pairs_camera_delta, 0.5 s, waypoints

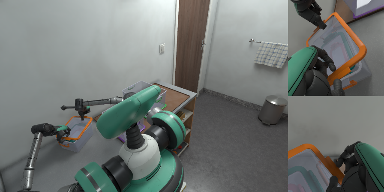R -450 161 1170, -3 83 55, -22 -55 81, 12, tips 18 28 107, 17 64 108, 6 45 62, -10 43 56, -22 42 51. L -498 274 996, -2 83 56, -21 55 -81, 9, tips 18 -30 106, 18 -64 108, 6 -45 63, -10 -43 56, -22 -42 51. Base. Camera 866, -6 -84 -54

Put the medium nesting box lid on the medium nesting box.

R: position x=+2 y=+10 z=+3 rotation rx=+0.3 ry=+6.1 rz=+4.2 grip=-12 thumb thumb_x=-3 thumb_y=+5 thumb_z=-4 index index_x=+1 index_y=-8 index_z=-4 middle middle_x=+0 middle_y=+0 middle_z=+0 ring ring_x=+0 ring_y=+0 ring_z=+0 little little_x=+0 little_y=+0 little_z=+0 | L: position x=-25 y=+8 z=+7 rotation rx=+0.5 ry=+5.3 rz=+4.7 grip=-9 thumb thumb_x=-1 thumb_y=-4 thumb_z=-2 index index_x=+2 index_y=+9 index_z=-5 middle middle_x=+0 middle_y=+0 middle_z=+0 ring ring_x=+0 ring_y=+0 ring_z=+0 little little_x=+0 little_y=+0 little_z=+0
